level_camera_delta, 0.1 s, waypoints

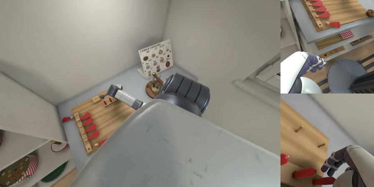R -187 704 492, 24 97 10, -37 0 93, 28, tips 14 25 125, 24 68 125, 6 68 125, -10 40 66, -21 39 59. L -262 515 -301, 68 74 1, 41 -37 -83, 96, tips 15 12 123, 21 -106 124, 4 -106 125, -13 -107 122, -28 -104 102. Base. Head -58 55. Camera 1522, 0 82 57, 100 0 0

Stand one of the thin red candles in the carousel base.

R500500500500500501499t500500500i500500500m500499501r500500499l500500499 L500500500500500500500 B500499500 E500500
